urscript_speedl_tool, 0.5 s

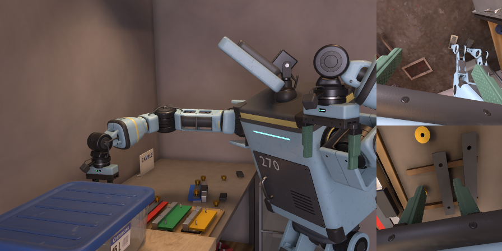R -331 499 1357, 0 100 -1, -95 0 30, 44. L 301 224 810, 1 100 0, -50 1 87, 110. Base. Camera 589, -1 17 98, 100 3 0

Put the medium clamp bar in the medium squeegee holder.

speedl(in_tool([-0.006, 0.118, 0.001, 0.00, 0.00, 0.06]), a=5) # right
rq_move(154) # right
speedl(in_tool([0.000, 0.000, 0.000, 0.00, 0.00, 0.00]), a=5) # left
rq_move(0) # left
set_base([0.000, 0.000, 0.000])
